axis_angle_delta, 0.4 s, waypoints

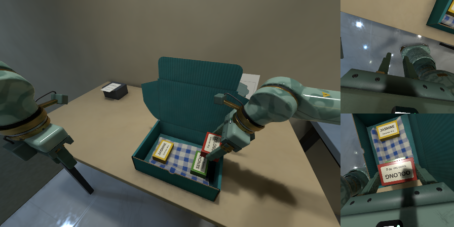R 472 -139 138, 18 38 -91, 91 -41 0, 89. L 393 270 172, 5 -1 -100, -34 -94 0, 33. Base. Head 0 38. Camera 203 0 471, 79 0 -61, 0 -100 0

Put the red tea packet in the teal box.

right position: 2.9 8.4 -2.1; rotation: 0.82 -0.56 0.15 0.5; gripper: 8.7
left position: 0.0 0.0 0.0; rotation: -0.34 -0.17 0.92 0.7
base: 0.0 0.0 0.0
